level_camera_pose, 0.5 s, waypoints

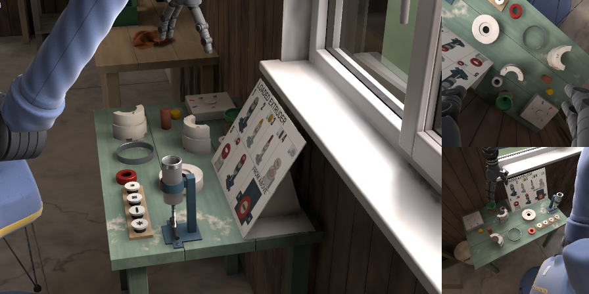R -105 625 1869, 0 100 0, -72 0 70, 152, tips 0 -92 177, 15 90 178, -15 90 178. Base. Camera 990, 0 47 88, 100 0 0
R474656717500600500428500570152t500500500i500500500m500500500 B500500500

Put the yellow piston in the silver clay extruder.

B410601547
